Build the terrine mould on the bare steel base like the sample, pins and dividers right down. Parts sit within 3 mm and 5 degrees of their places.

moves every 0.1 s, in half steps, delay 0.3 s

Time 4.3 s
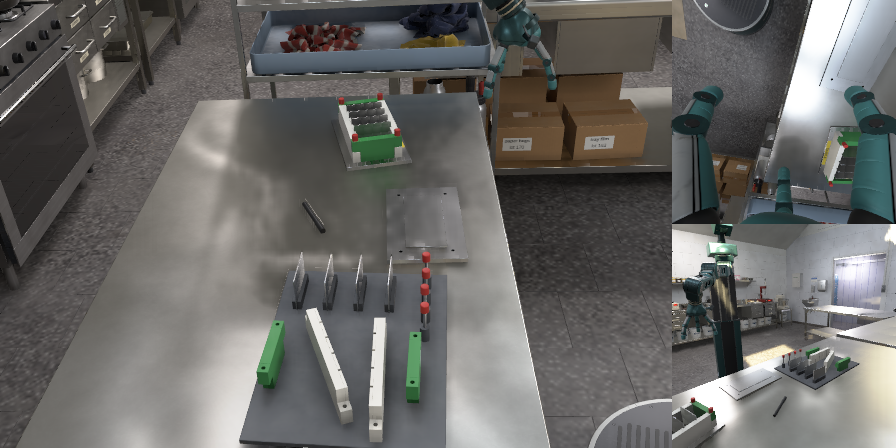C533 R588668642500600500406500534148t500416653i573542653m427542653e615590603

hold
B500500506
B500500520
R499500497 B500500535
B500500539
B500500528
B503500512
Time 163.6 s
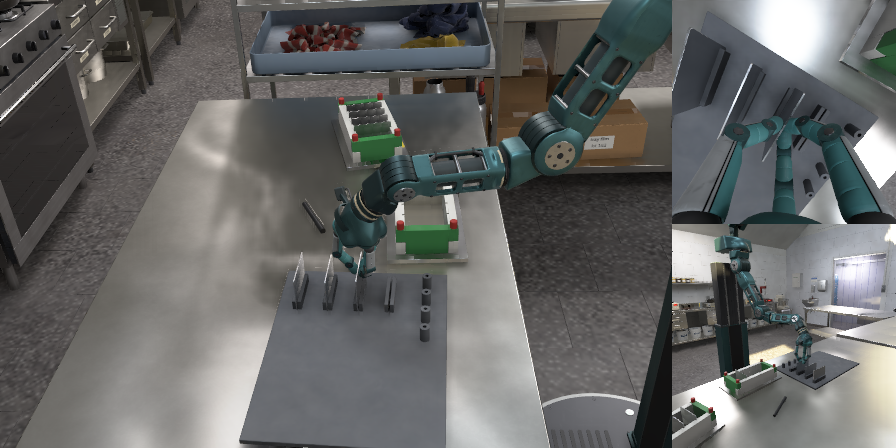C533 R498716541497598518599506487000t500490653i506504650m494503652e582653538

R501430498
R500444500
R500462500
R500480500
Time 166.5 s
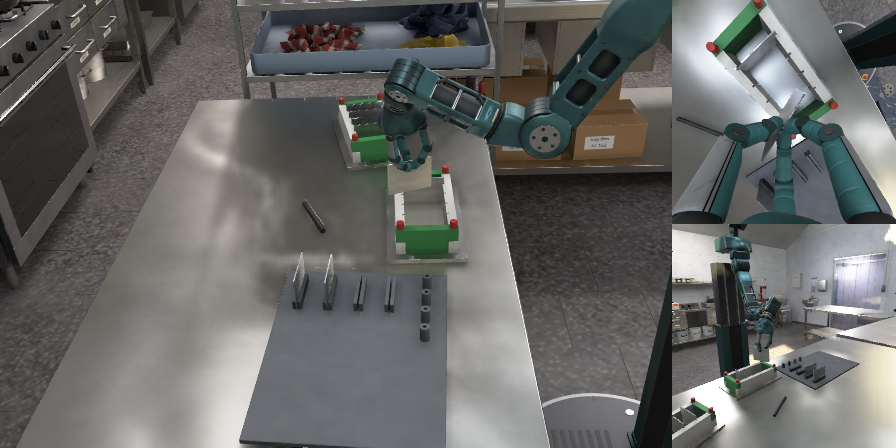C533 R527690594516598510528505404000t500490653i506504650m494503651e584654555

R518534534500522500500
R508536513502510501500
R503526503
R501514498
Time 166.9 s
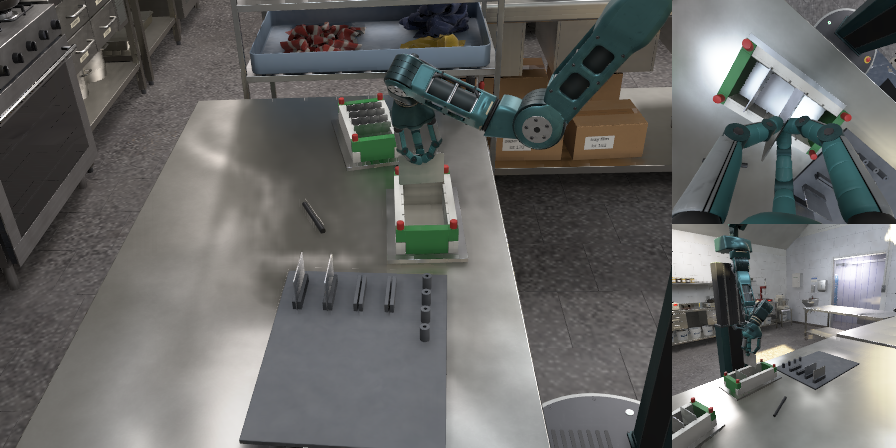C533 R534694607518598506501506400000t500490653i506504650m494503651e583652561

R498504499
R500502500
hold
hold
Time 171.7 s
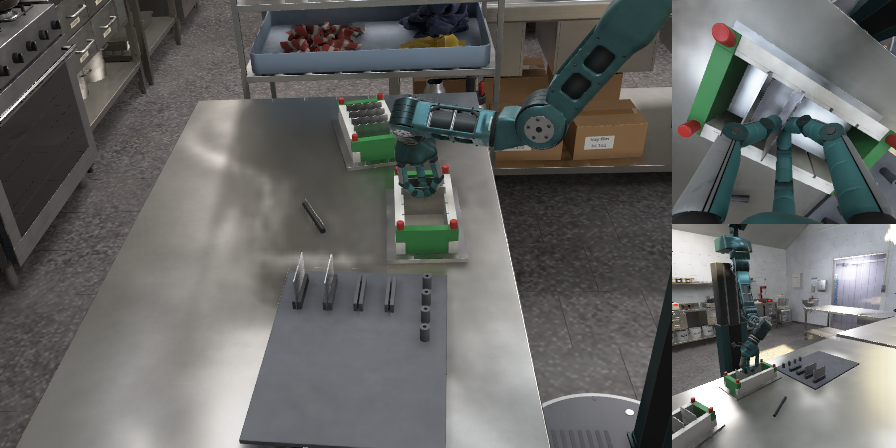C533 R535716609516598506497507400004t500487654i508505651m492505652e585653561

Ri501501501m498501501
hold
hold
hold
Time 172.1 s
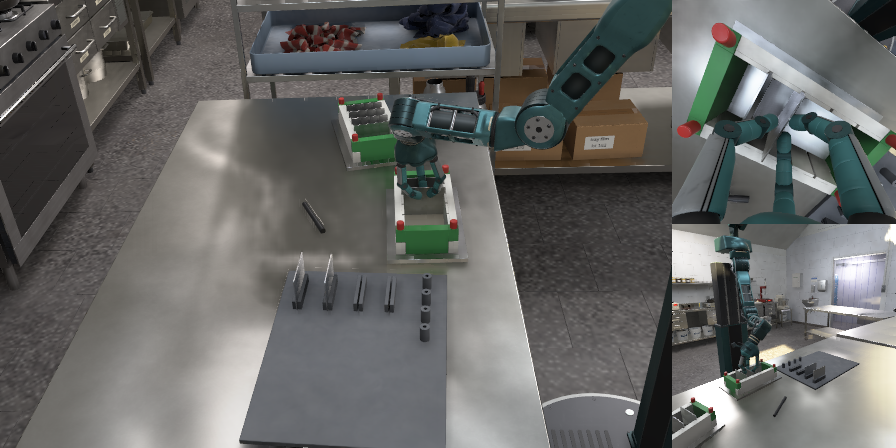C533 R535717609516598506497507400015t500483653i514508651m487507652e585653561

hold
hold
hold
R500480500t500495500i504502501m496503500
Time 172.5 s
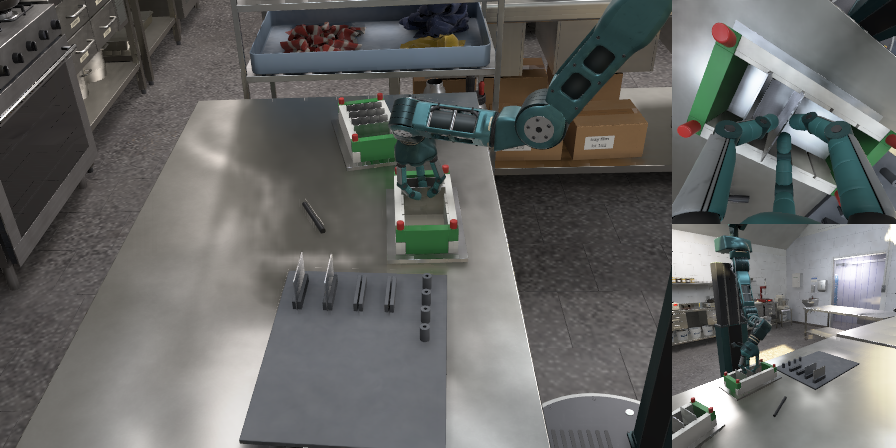C533 R535717609516598506497507400016t500483653i514508652m486508653e585653561

R499458497t500493500i506504501m494504500
R489444483500490500500i506503500
R476444466500478500500
R466456452498470499500
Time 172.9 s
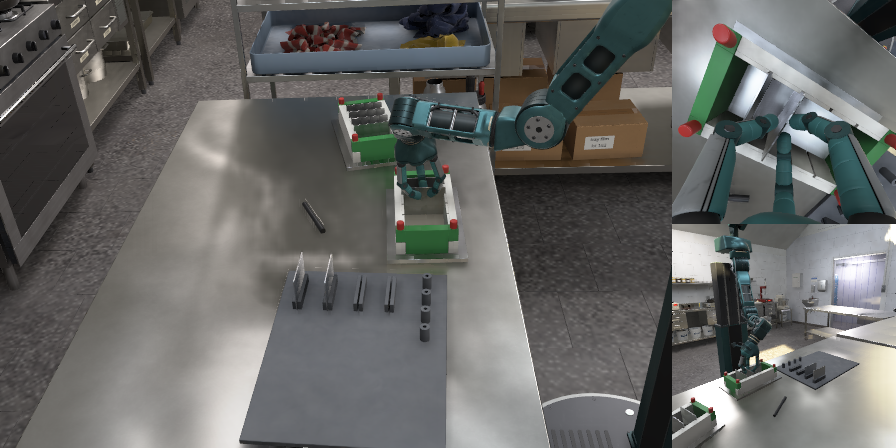C533 R535715609516598506497507400017t500482653i515508652m486508653e585653561

R458470443498466499500
R455482442500464500500
R455488442500464500500
R455490442498464499500
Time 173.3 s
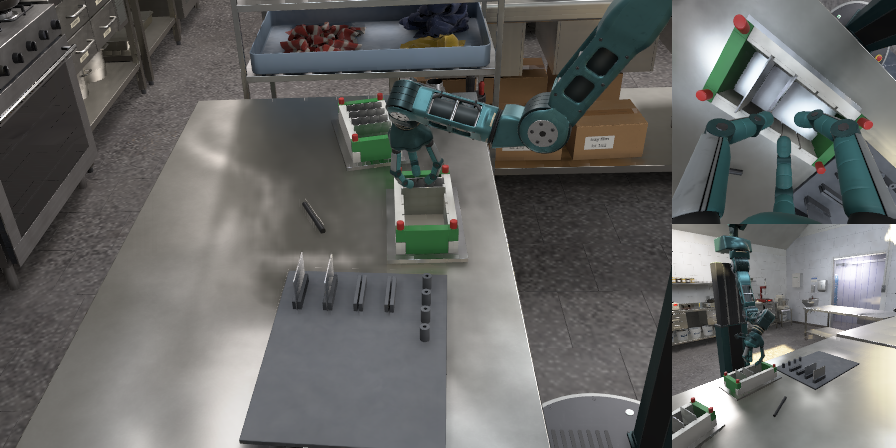C533 R530704603515599508510507401030t500477653i520512652m480511653e585654558

R455492442498464499500
R457496442500464500500
R457498442500462500500
R457498442500462500500
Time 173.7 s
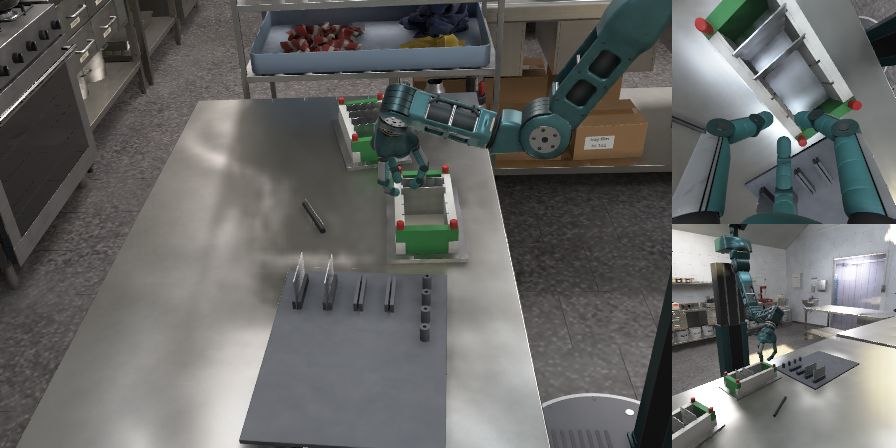C533 R521701591513598512536507407030t500477653i520512652m480512653e584654553

R457500442500464500500
R457502442498464499500
R457504442497464501500
R457504442499464502500
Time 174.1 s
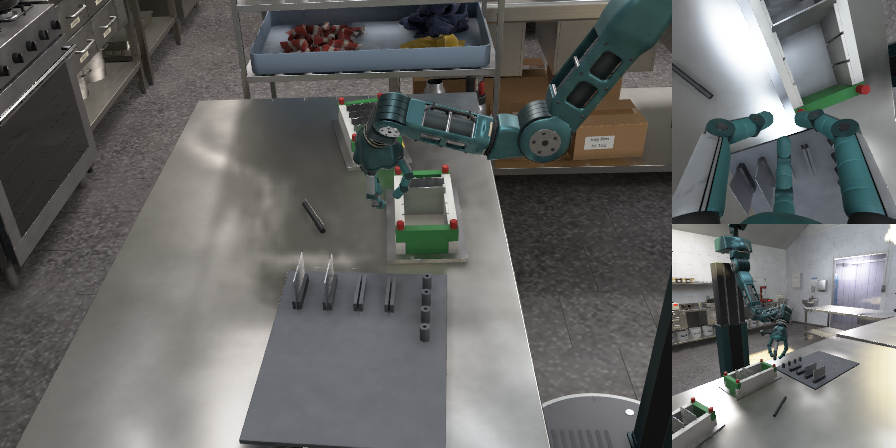C533 R511700579510598515560506420030t500477653i520512652m480512653e581653549

R457506442500464500500
R457508442500464500500
R457510442498464499500
R455512442498462499500
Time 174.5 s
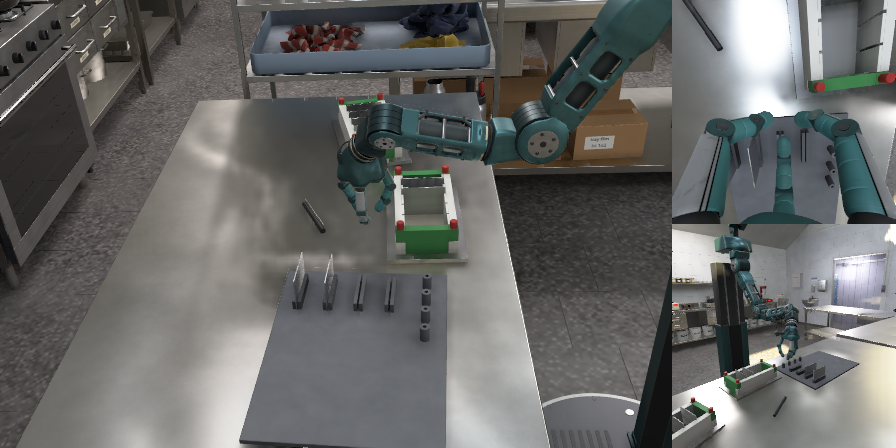C533 R502701566506598517579506439030t500477653i520512652m480512653e578651545

R457514442499464502500
R460518446499466502500
R462520451500468500500
R471522462500474500500
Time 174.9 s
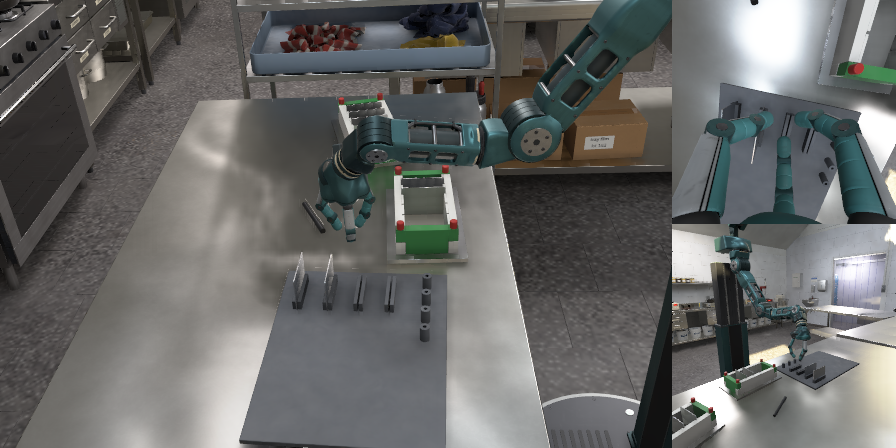C533 R492703554502598518592505462030t500477653i520512652m480512653e573648541

R481522474499484502500
R491518488
R497510497
R500506500
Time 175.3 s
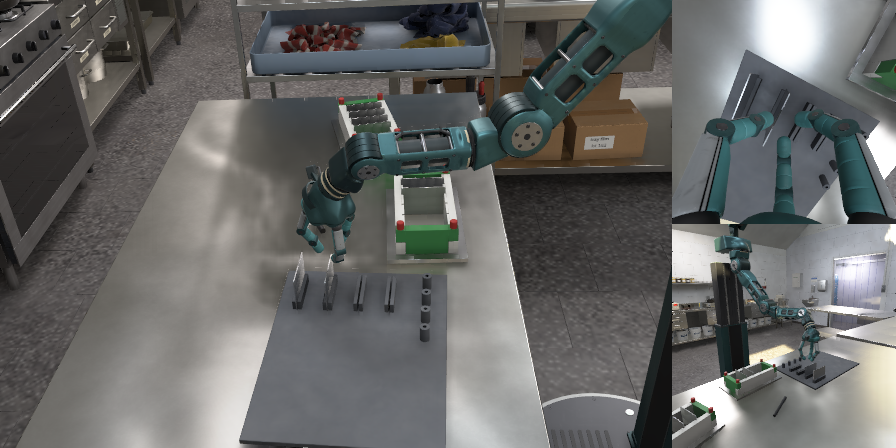C533 R484707544498598518599505484030t500477653i520512652m480512653e568643538

hold
R500500500500498500500
hold
hold
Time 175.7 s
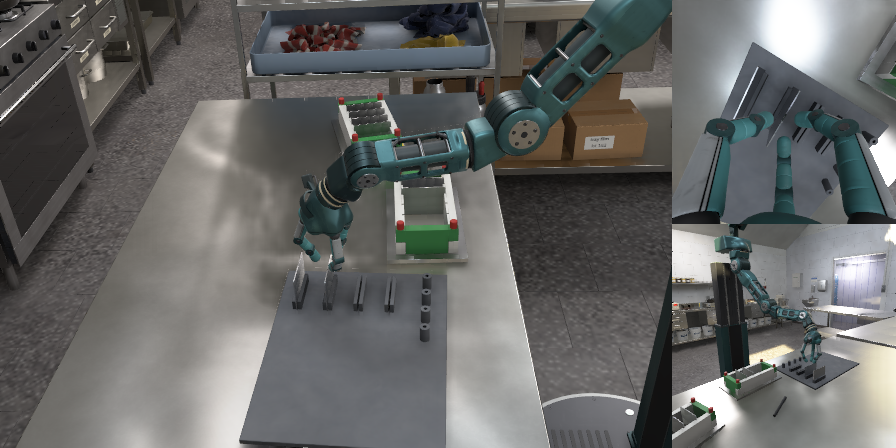C533 R483710542497598518599506487030t500477653i520512652m480512653e567642538

R502518501
R503534499
R502536501
R500528500
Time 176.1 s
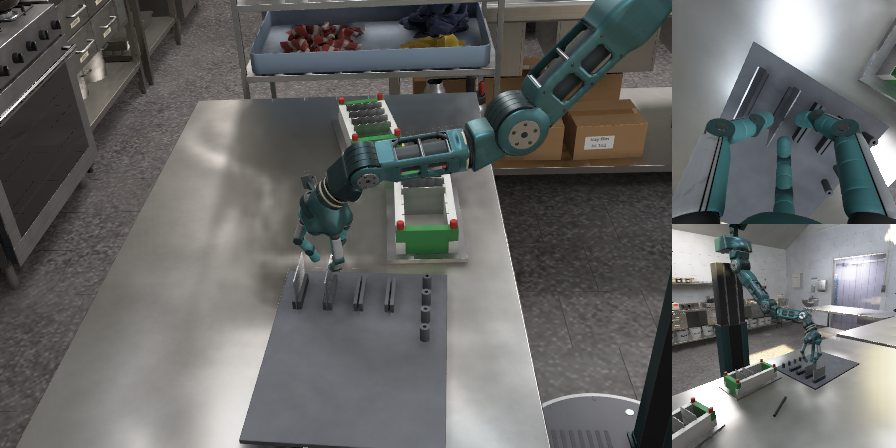C533 R483710542496598518599506488030t500477653i520512652m480512653e567642538

R500516500500500500500
R500506500
hold
Rt500504500i498499500m503498500
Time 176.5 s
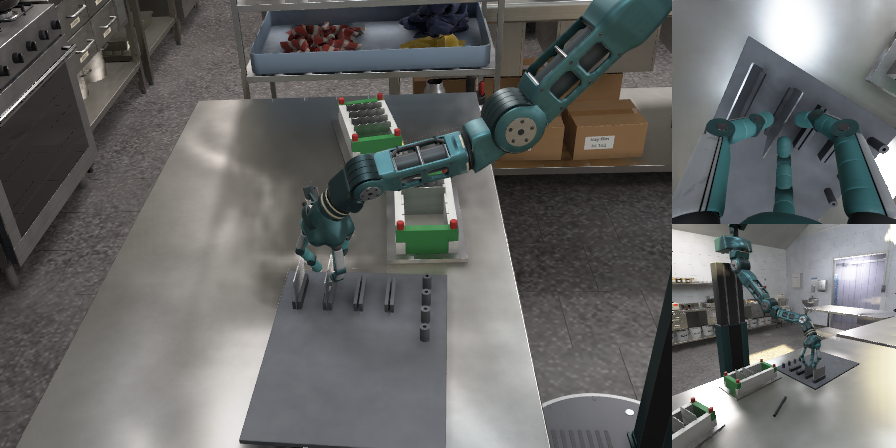C533 R483717542497598518599506488030t500477653i520512652m480512653e565640537

Rt500506500i496498500m505497500
Rt500506500
Rt500506500i496498500m505497500
Rt500506500i496498500m505497500
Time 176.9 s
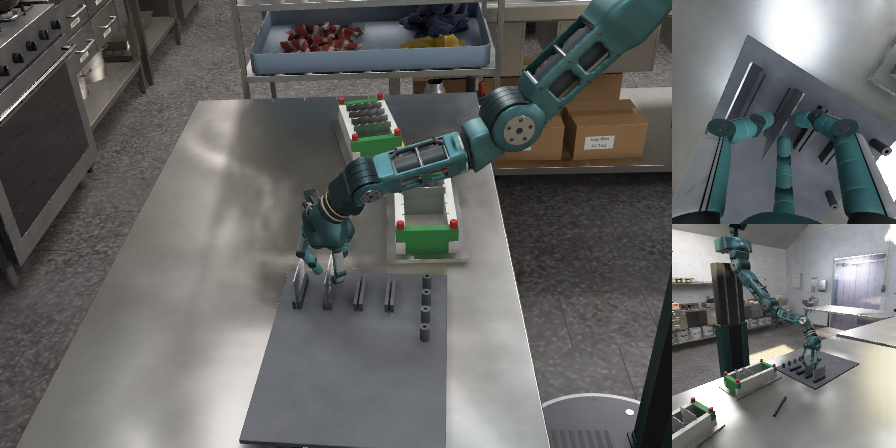C533 R483717542497598518599506488027t500479653i520511652m481511653e565640537

Rt500506500i496498500m505497500
Rt500506500i496498500m505497500
Rt500506500i496498500m505497500
Ri496498500m506497499
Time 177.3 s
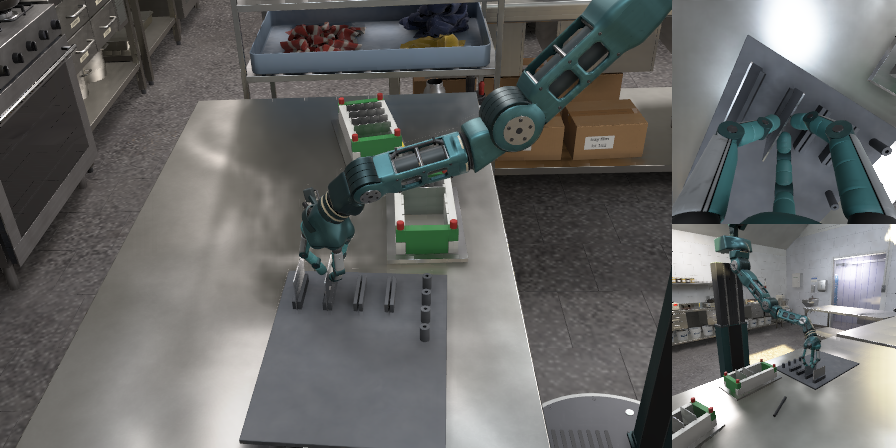C533 R483717542497598518599506488014t500486653i515509652m487507653e565640537

Rt500500499i496497500m501499499
Ri495497500
Ri495497500
Ri495497499
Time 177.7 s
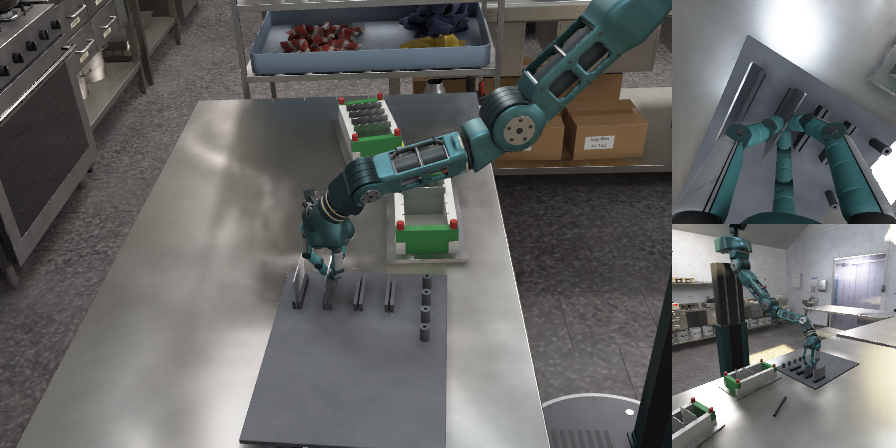C533 R483717542497598518599506488006t500490654i511506653m491505654e565640537

Rt500505498i495497497m505497498
Rt500510495i490494493m511493494
Rt500515492i485492489m516491490
Rt500515492
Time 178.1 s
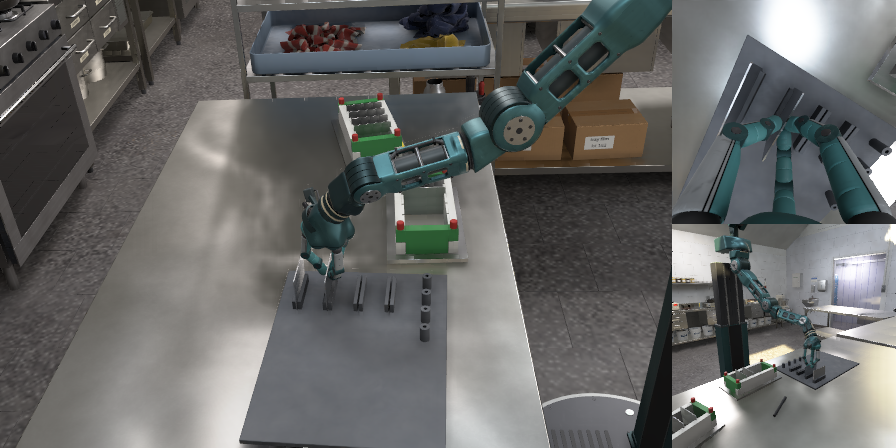C533 R483717542497598518599506488004t500488653i507504653m491505653e565640537

Rm515491490
R500496500
R500478500
R500458500
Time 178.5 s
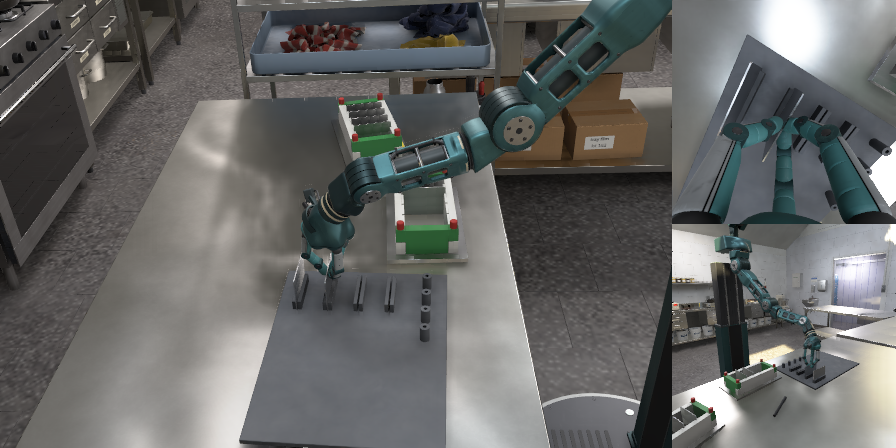C533 R483718542497598518599505488000t500490652i506503652m494504651e565640537

R500434500
R500418500
R501424498
R500444500
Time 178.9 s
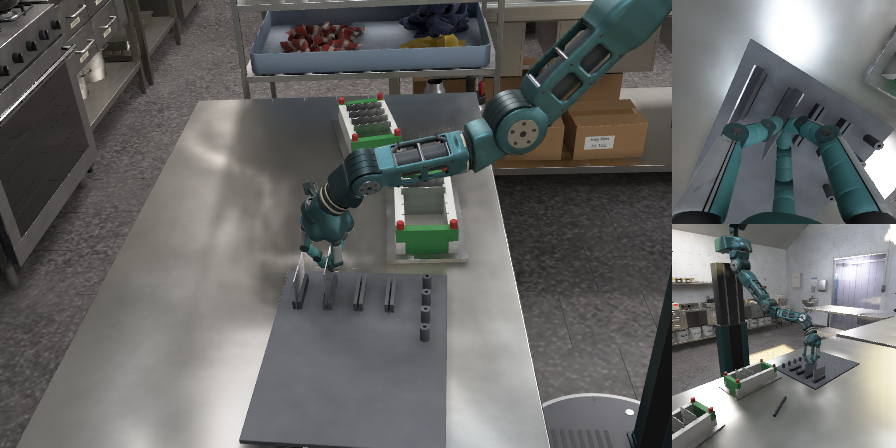C533 R483712542497598518599506488000t500490652i506503652m494504651e566642538

R500472500
R500490500
hold
hold
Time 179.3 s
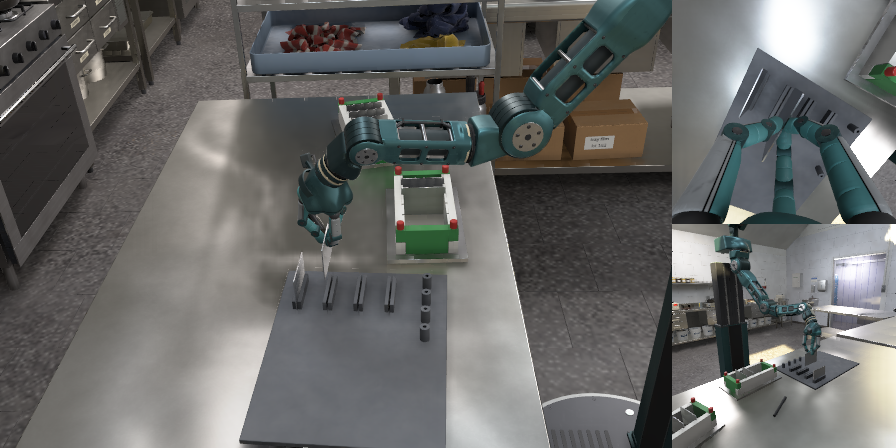C533 R483698542496598518599506488000t500490652i506503652m494504651e568644538

R504484506500504500500
R512468515500510500500i487492491
R524464528500520500500
R535470540500530500500
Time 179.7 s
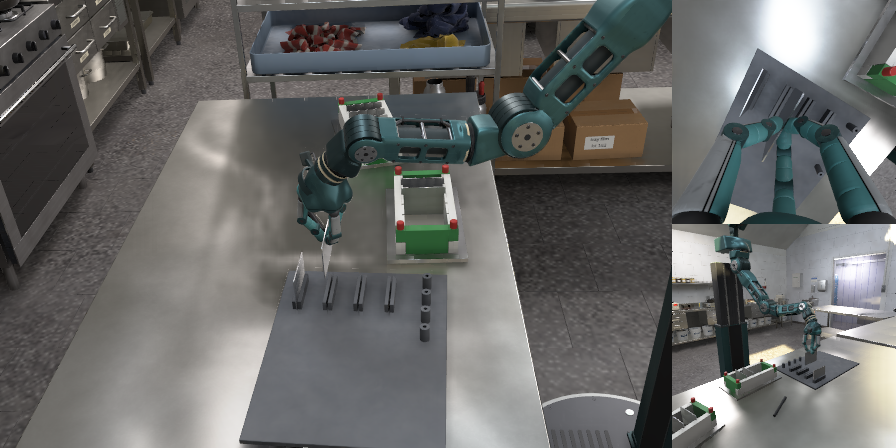C533 R483697542497598518599505488000t500490652i506503652m494504651e568643538

R541476546500536500500
R542482549501536498500
R543488547501536498500t500515492i488492491
R541488546500536500500i488492492
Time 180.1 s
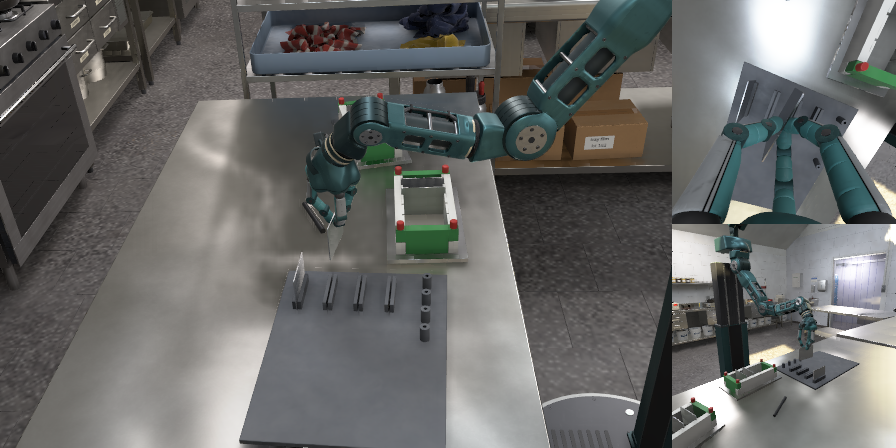C533 R489690549499598518596506471000t500490652i506503652m494504651e571646539

R542492549500536500500
R542494549501536498500
R542496549501538498500
R541498546500538500500
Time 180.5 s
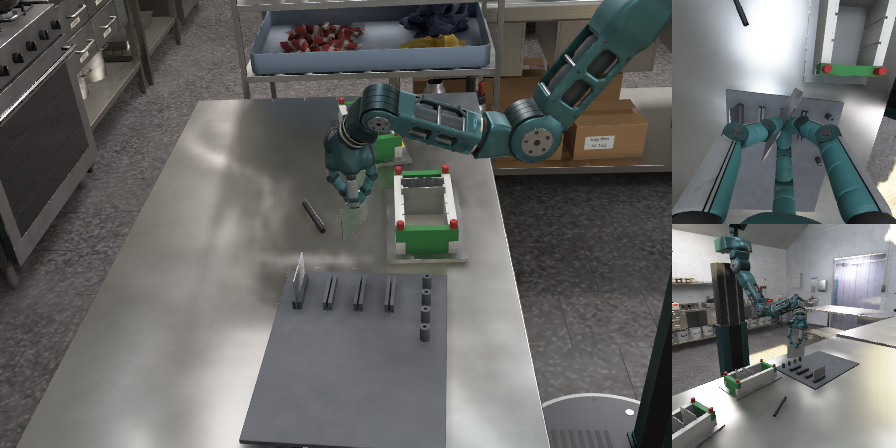C533 R498688559504598517585506447000t500490652i506503652m494504651e574648542

R543500547500536500500i488492492
R543500547501536498500i488492492
R542502549501536498500i488492492m515491490
R542502549500536500500i488492492
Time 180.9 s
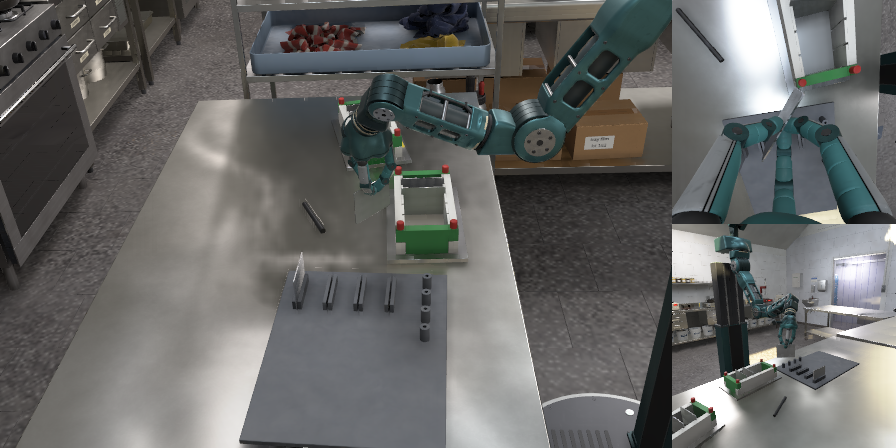C533 R507687569508599515567505426000t500490652i506503652m494504651e577650545

R542506549500536500500i489492492
R542506549501536498500i489492492
R543508547501536498500i489492492
R543510547502536501500i489492492
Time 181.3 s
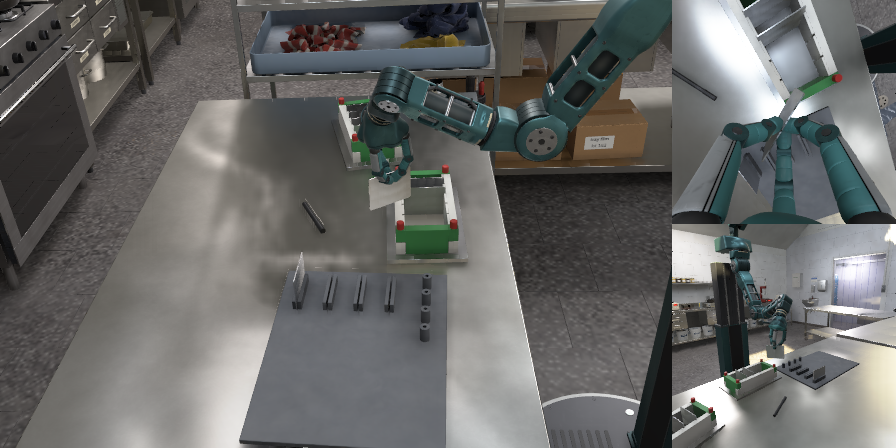C533 R517688579512599512545505411000t500490652i506503652m494504651e580652549

R543514547502536501500i489492493
R542516549500536500500i489492493m515491489
R541522546500534500500i489492493m515491489
R537528540501532498500i489492493m515491489
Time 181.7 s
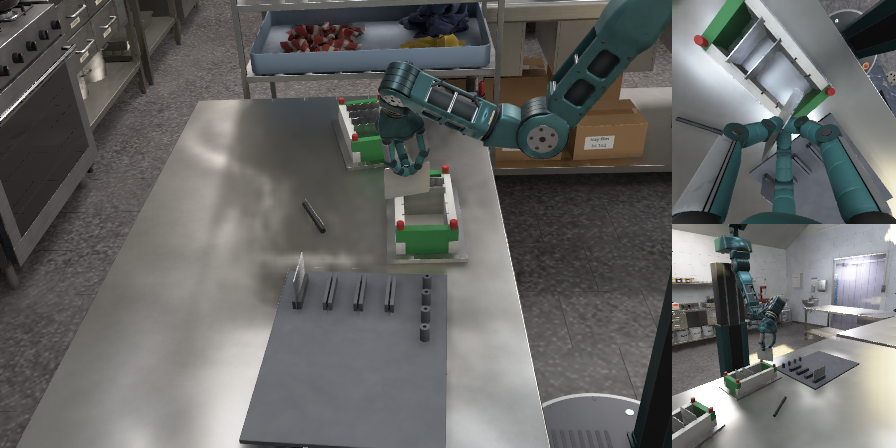C533 R526690589515599509520506402000t500490652i506504652m494504651e582653553

R523534525501520498500i489492493m515491489
R509536512i489492493m515491489
R502526501i489492493m515490489
R501512498i489492493
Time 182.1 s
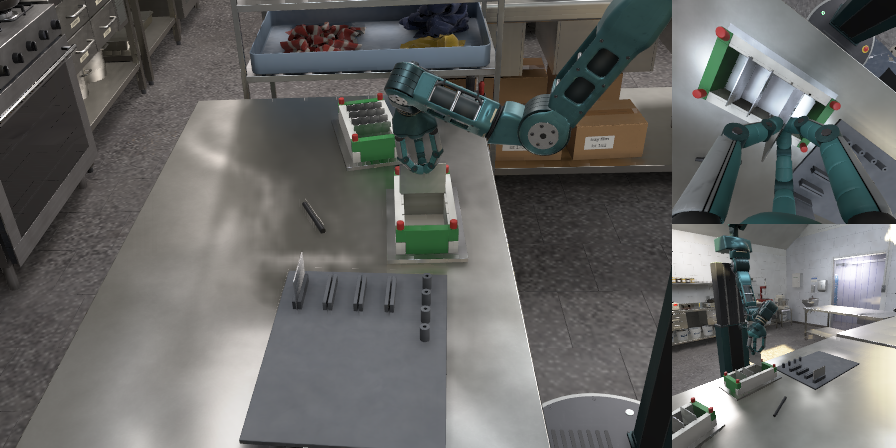C533 R534695598517598504496505400000t500490652i506504652m494503651e585654557

R499504497i489492493m515490489
R500502500i489492493m515490489
Ri490492493m515490489
Ri490492493m515490489
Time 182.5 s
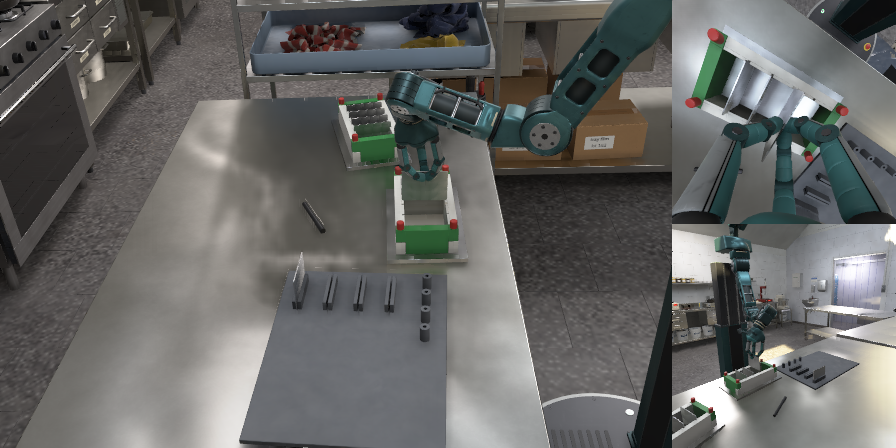C533 R535700598517598504495505400000t500490652i506504652m494503651e586654557

Ri490492493m515490489
Ri490492493m515490489
Ri490492493m515490489
R500504500i490492493m515490489
R498508499i490492494m515490489
Ri490492494m515490489
R498502499502500501500i490492494m515490489
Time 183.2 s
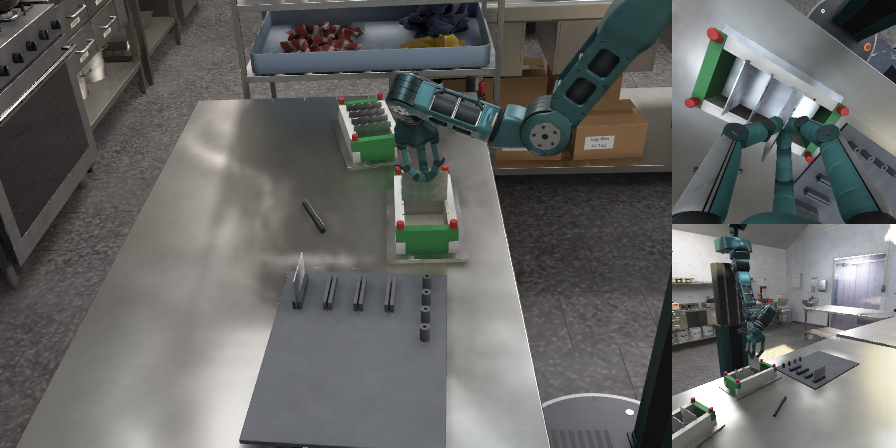C533 R535700598517598505495505400000t500490652i506504652m494503651e586654557

Ri490492493m516490488
Ri490492493m516490488
Ri490492493m516490488
Ri491492494m516490489
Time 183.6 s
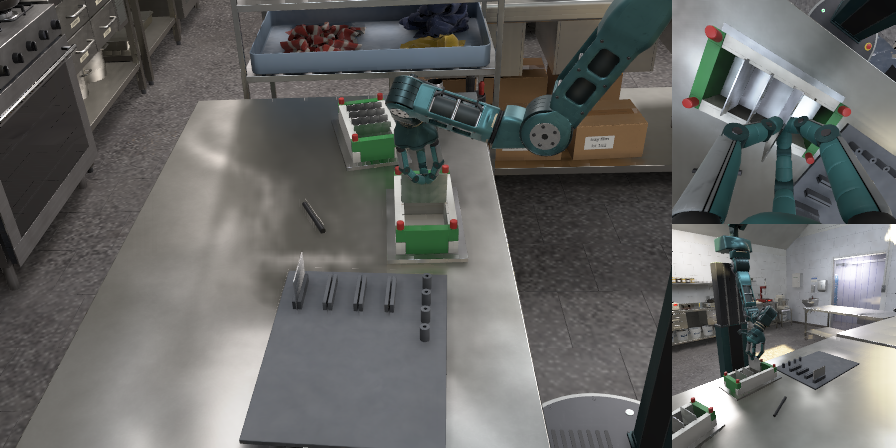C533 R534702598517598505495506400000t500490652i506504652m494503651e586654557

Ri491492494m516490489
R503500499i491492494m516489489
R504502499i491492494m516489488
R503504499i485491489m515490488
Rt500514492m514492490
R501502498
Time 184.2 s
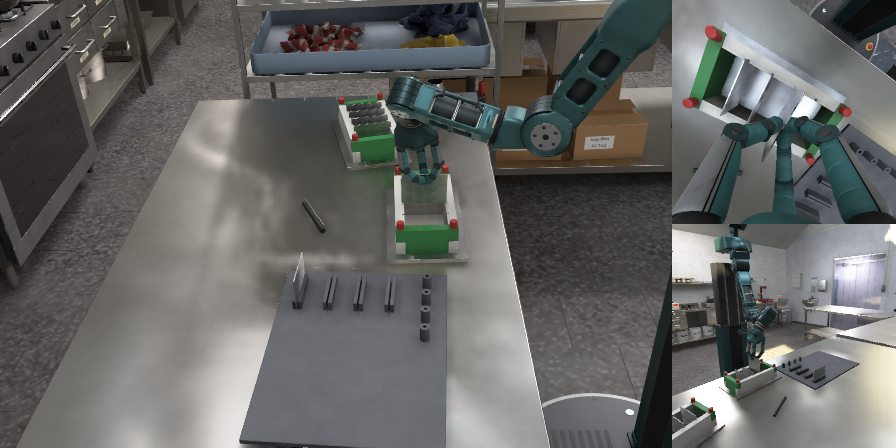C533 R535702598517598505495506400000t500490652i506504652m494503651e586654557

R501502498t500514493
R500502500
R499502502
R499502502
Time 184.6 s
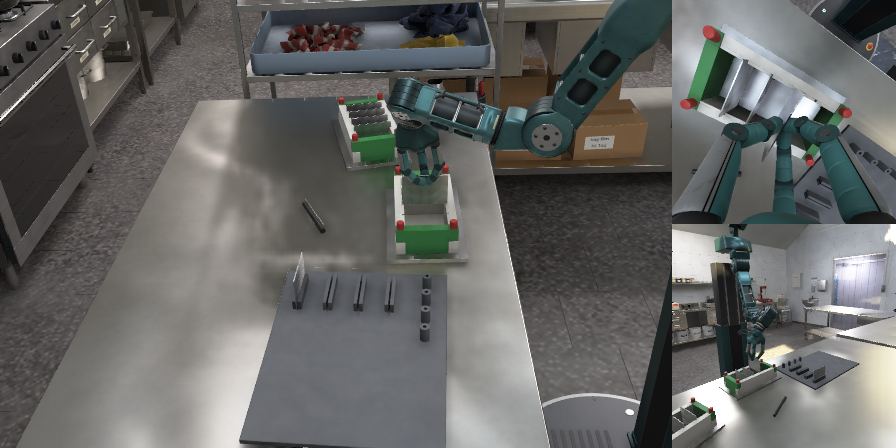C533 R535703598517598505495506400000t500490652i506503652m494503651e586655557

R500504500
R501506498
R501506498
hold
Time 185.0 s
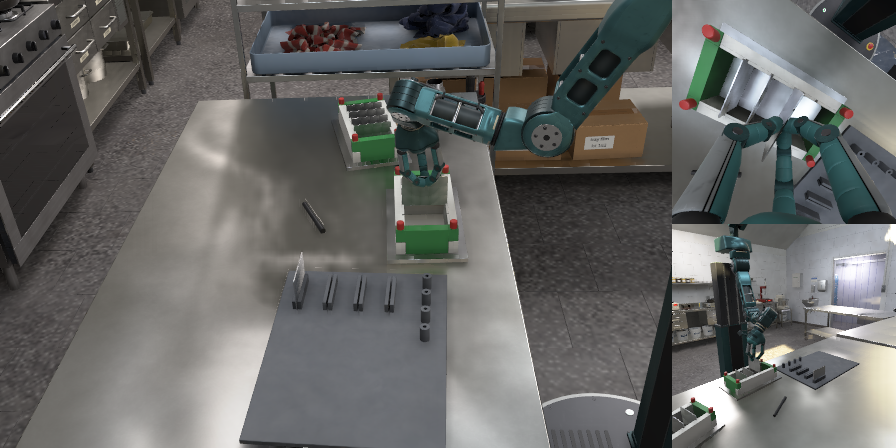C533 R535703598517598505495506400000t500490653i506503652m494503651e586655557

R500500500
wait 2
R500514500
R500528500
R500536500
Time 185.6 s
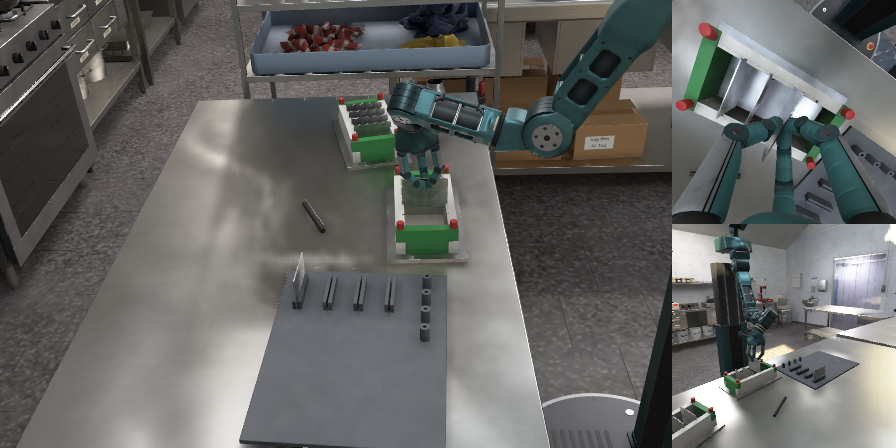C533 R535704598517598505495506400000t500490653i506503652m494503651e587655557

R500536500
R500534500
R500530500
R500522500
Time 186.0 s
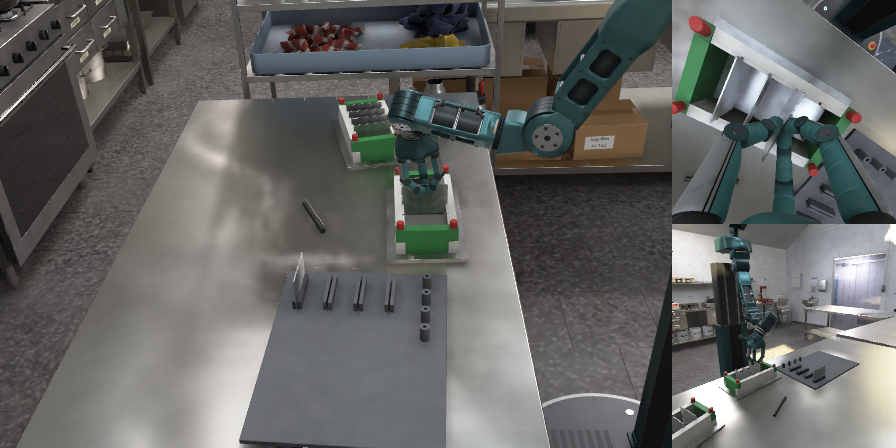C533 R535709598517598505495506400000t500490653i506503652m494503651e587655557

R500514500
hold
hold
R500502500t500511495i489494493m511494493
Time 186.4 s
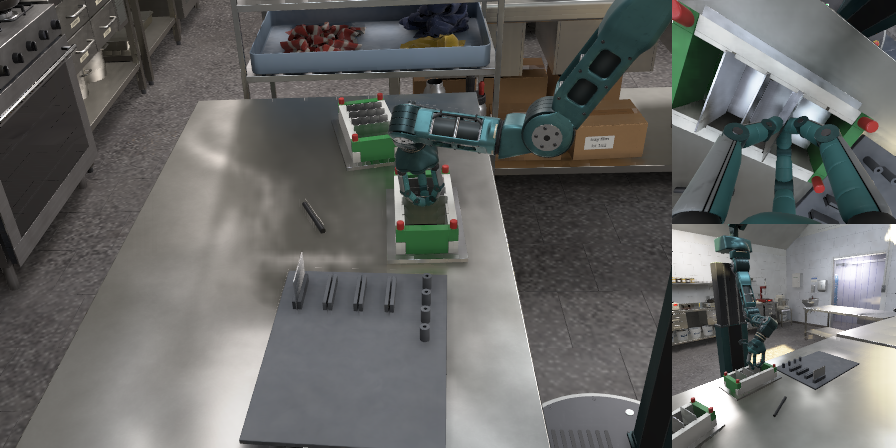C533 R535716598517598505495506400000t500490653i506503652m494503651e587655557

Rt500504498i496498498m504498498
Rt500499500i501500500m499500500
Rt500499500m499501500
Rt500499500i501501500m498501500
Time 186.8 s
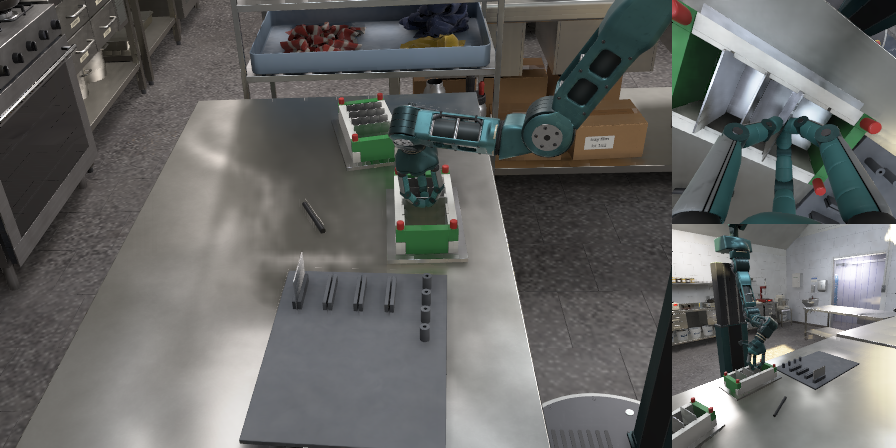C533 R535716598516598505495506400000t500490653i506503652m494503651e586655557

Rt500498499i502501499
Rt500495499i506503500m496502500
Rt500495499i507504500m495503500
Rt500498500i505503501m495503501
